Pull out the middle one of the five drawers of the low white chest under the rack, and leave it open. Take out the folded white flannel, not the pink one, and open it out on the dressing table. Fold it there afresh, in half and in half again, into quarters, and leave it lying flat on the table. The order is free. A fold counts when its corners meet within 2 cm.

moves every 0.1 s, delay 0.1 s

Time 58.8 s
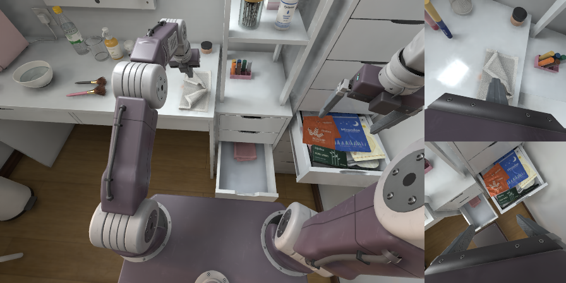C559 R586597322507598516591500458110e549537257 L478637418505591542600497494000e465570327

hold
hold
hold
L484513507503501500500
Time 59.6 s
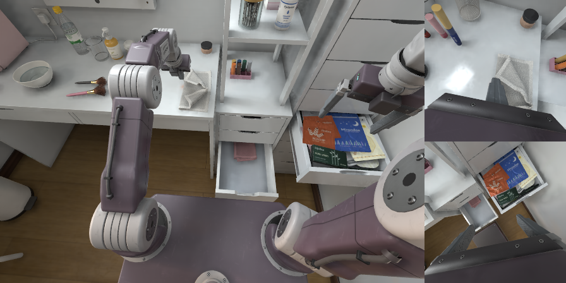C559 R586597322507598516591500458110e549537256 L468646423504588547600500491000e461573328

L517507512514511497500
L522501513515512496500
L523501513515512496500
L527501516514511497500
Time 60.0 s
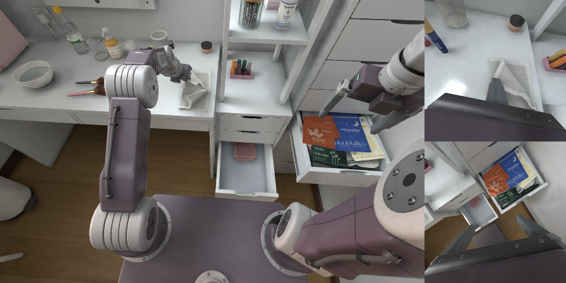C559 R586597322507598516591500458110e549537257 L474651428516578560597498477000e460573329

L533499520512509497500
L538498523510508497500
L538497521508507498500
L525495507503506501500
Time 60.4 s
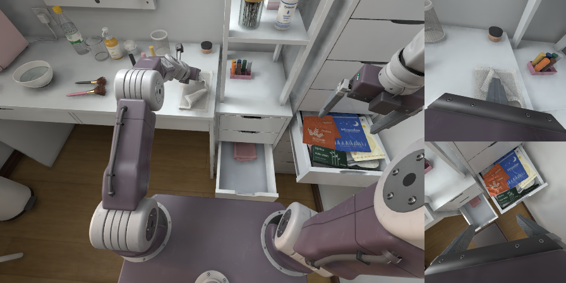C559 R586597322507598516591500458110e549537256 L487651436528566569593499463000e462579331

L507493491497505504500
L487491473491503507500
L472491461486501509500
L466491456484501510500
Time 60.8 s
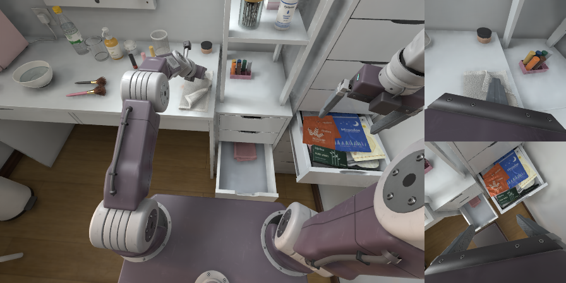C559 R586597321507598516591500458110e549537256 L491649433529570565590503457000e464577330

L466494457483501511500
L471500463483501512500
L476505469483501512500
L478507473483501511500
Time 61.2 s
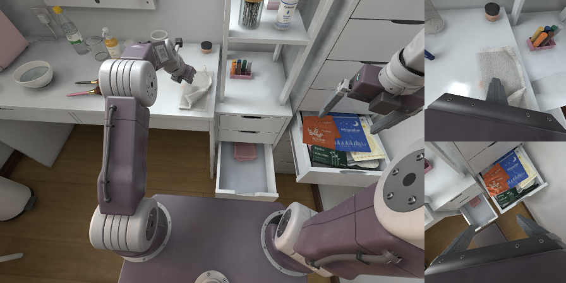C559 R586597322507598516591500458110e549537257 L478647417518586548589507454000e461567325

L481508474483501511500
L490507476486505510500
L501506478488510509500
L512505480491514506500
